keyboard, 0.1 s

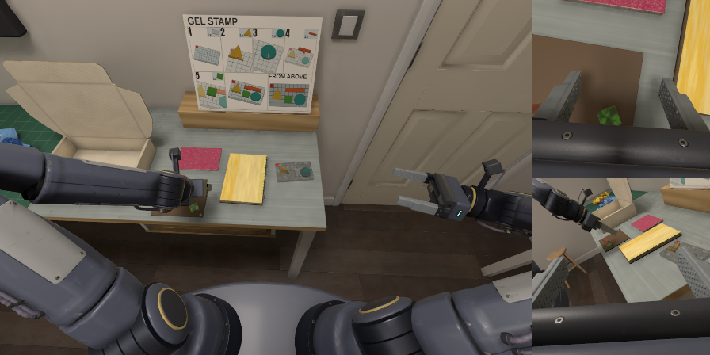R 316 471 313, -94 7 33, 34 32 88, 110. L -219 613 400, -3 83 56, 100 1 4, 78. Base. Camera 681, 0 81 58, 100 0 0

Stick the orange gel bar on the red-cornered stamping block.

L> a21 f4 s6 q2
